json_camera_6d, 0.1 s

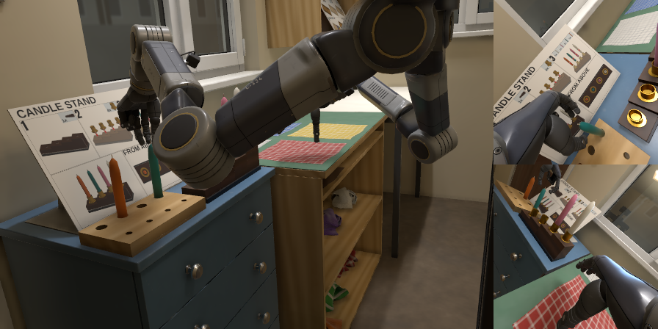R 156 -91 1232, -23 93 28, -97 -23 -6, 96, tips 15 -12 123, 21 106 124, 4 106 125, -13 107 122, -28 104 102. L -220 -55 921, 7 96 29, 59 19 -78, 42, tips 15 -18 124, 23 -75 125, 6 -75 125, -10 -40 66, -21 -39 60. Base. Camera 1121, -8 -95 -29
{"right": {"position": [0.156, -0.091, 1.232], "rotation": [-0.013, 0.289, -0.957, -0.973, -0.225, -0.055], "gripper": 0.096, "thumb": [0.015, -0.012, 0.123], "index": [0.021, 0.106, 0.124], "middle": [0.004, 0.106, 0.125], "ring": [-0.013, 0.107, 0.122], "little": [-0.028, 0.104, 0.102]}, "left": {"position": [-0.220, -0.055, 0.921], "rotation": [0.803, -0.227, 0.551, 0.591, 0.188, -0.784], "gripper": 0.042, "thumb": [0.015, -0.018, 0.124], "index": [0.023, -0.075, 0.125], "middle": [0.006, -0.075, 0.125], "ring": [-0.010, -0.040, 0.066], "little": [-0.021, -0.039, 0.060]}, "base": [0.000, 0.000, 0.000]}

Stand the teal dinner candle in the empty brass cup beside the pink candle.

{"right": {"position": [0.156, -0.091, 1.232], "rotation": [-0.013, 0.290, -0.957, -0.973, -0.225, -0.055], "gripper": 0.096, "thumb": [0.015, -0.012, 0.123], "index": [0.021, 0.106, 0.124], "middle": [0.004, 0.106, 0.125], "ring": [-0.013, 0.107, 0.122], "little": [-0.028, 0.104, 0.102]}, "left": {"position": [-0.219, -0.044, 0.923], "rotation": [0.803, -0.226, 0.552, 0.592, 0.188, -0.784], "gripper": 0.042, "thumb": [0.015, -0.018, 0.124], "index": [0.023, -0.075, 0.126], "middle": [0.006, -0.076, 0.125], "ring": [-0.010, -0.041, 0.065], "little": [-0.021, -0.039, 0.060]}, "base": [0.000, 0.000, 0.000]}
